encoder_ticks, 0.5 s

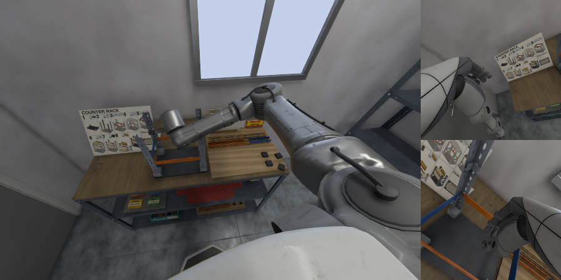R joints 73 39 -89 108 39 -77 104, 657 -52 1057, -4 3 -100, 99 -16 -5, 14, tips 16 35 134, 25 66 135, 6 65 135, -11 67 132. L joints 44 95 -8 121 90 -87 42, 537 443 1433, 0 0 -100, -100 0 0, 104, tips 9 10 133, 25 -112 135, 7 -113 135, -11 -113 131. Torso joints 901. Base. Head -23 47. Camera 129 -28 1600, 63 -27 -73, -39 -92 0
2881,2493,1038,3273,2497,1167,3236,14,16,35,134,25,66,135,6,65,135,-11,67,132,2543,3134,1958,3420,3074,1064,2528,104,9,10,133,25,-112,135,7,-113,135,-11,-113,131,901,0,0,2048,1789,2582

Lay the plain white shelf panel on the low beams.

2941,2515,1118,2989,2863,1300,2895,14,16,36,134,25,66,135,6,65,135,-11,67,132,2544,3135,1958,3420,3076,1063,2527,104,9,10,133,25,-112,135,7,-113,135,-11,-113,131,901,0,0,2048,1787,2582
